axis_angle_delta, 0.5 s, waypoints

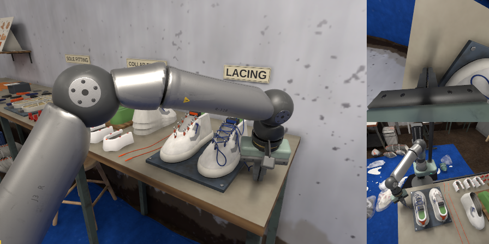R 603 -234 21, 26 11 -96, -39 92 0, 3. Base. Camera 69 -349 374, 77 52 -36, 56 -83 0

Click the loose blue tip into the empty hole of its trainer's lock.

position: -0.9 -0.4 0.4; rotation: -0.29 0.92 -0.27 4.0; gripper: 1.8
base: 0.0 0.0 0.0
